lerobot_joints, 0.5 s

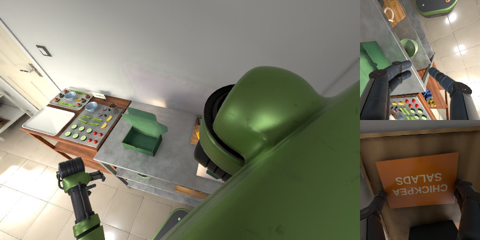R joints 89 35 30 30 -32 131, 114 -823 884, -3 0 -100, -46 89 2, 126, tips 0 -76 143, 12 75 145, -12 75 145. L joints -20 16 88 -23 -103 -83, 548 54 1034, 2 -31 -95, 15 94 -30, 34, tips 0 26 145, 12 -25 147, -12 -25 147. Torso joints 836. Base. Head -50 52. Camera 81 -62 1835, 39 -47 -79, -77 -64 0
{"right_j1.pos": 89.2, "right_j2.pos": 34.7, "right_j3.pos": 29.8, "right_j4.pos": 30.3, "right_j5.pos": -31.6, "right_j6.pos": 131.5, "right_grip.pos": 100, "right_thumb_x.pos": 0.0, "right_thumb_y.pos": -76.2, "right_thumb_z.pos": 143.5, "right_index_x.pos": 11.5, "right_index_y.pos": 74.8, "right_index_z.pos": 145.2, "right_middle_x.pos": -11.5, "right_middle_y.pos": 75.2, "right_middle_z.pos": 144.9, "left_j1.pos": -19.7, "left_j2.pos": 15.5, "left_j3.pos": 87.6, "left_j4.pos": -23.0, "left_j5.pos": -102.8, "left_j6.pos": -82.8, "left_grip.pos": 27, "left_thumb_x.pos": 0.0, "left_thumb_y.pos": 26.4, "left_thumb_z.pos": 145.4, "left_index_x.pos": 11.5, "left_index_y.pos": -25.0, "left_index_z.pos": 146.5, "left_middle_x.pos": -11.5, "left_middle_y.pos": -24.7, "left_middle_z.pos": 146.6, "t1.pos": 836.2, "forward.pos": 0.0, "left.pos": 0.0, "turn_left.pos": 0.0, "pan.pos": -49.9, "tilt.pos": 52.0}

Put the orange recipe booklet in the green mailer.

{"right_j1.pos": 88.9, "right_j2.pos": 28.7, "right_j3.pos": 51.1, "right_j4.pos": 21.4, "right_j5.pos": -45.3, "right_j6.pos": 142.8, "right_grip.pos": 95, "right_thumb_x.pos": 0.0, "right_thumb_y.pos": -34.2, "right_thumb_z.pos": 150.8, "right_index_x.pos": 11.5, "right_index_y.pos": 40.6, "right_index_z.pos": 152.0, "right_middle_x.pos": -11.5, "right_middle_y.pos": 40.5, "right_middle_z.pos": 151.5, "left_j1.pos": -19.6, "left_j2.pos": 15.5, "left_j3.pos": 87.6, "left_j4.pos": -23.0, "left_j5.pos": -102.8, "left_j6.pos": -82.8, "left_grip.pos": 27, "left_thumb_x.pos": 0.0, "left_thumb_y.pos": 26.5, "left_thumb_z.pos": 145.1, "left_index_x.pos": 11.5, "left_index_y.pos": -25.3, "left_index_z.pos": 146.5, "left_middle_x.pos": -11.5, "left_middle_y.pos": -24.6, "left_middle_z.pos": 146.5, "t1.pos": 836.5, "forward.pos": 0.1, "left.pos": 0.0, "turn_left.pos": 0.0, "pan.pos": -49.9, "tilt.pos": 52.0}
